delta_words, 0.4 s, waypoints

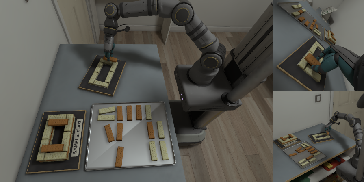R -105 562 574, -1 100 -4, -26 -4 -96, 11, tips 13 23 104, 13 55 105, 5 38 53. Base. Camera 631, 5 83 55, 100 -6 0

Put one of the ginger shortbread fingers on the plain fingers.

R right 1 down 9 away 7 ccw 1 close 11t501508498i501492498m500500501 B500500500
